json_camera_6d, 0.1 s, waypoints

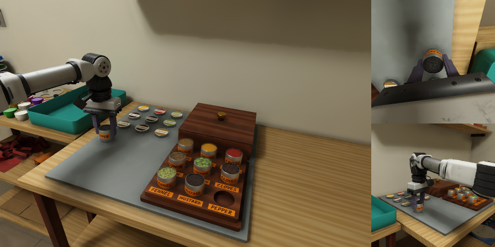R -273 25 753, -4 88 47, -98 -11 13, 46. Base. Camera 1302, 5 -88 -48
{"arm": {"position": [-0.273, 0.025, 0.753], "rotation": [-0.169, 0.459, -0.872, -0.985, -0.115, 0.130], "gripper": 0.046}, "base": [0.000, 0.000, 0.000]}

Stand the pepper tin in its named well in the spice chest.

{"arm": {"position": [-0.239, -0.008, 0.707], "rotation": [-0.173, 0.463, -0.869, -0.984, -0.122, 0.131], "gripper": 0.031}, "base": [0.000, 0.000, 0.000]}
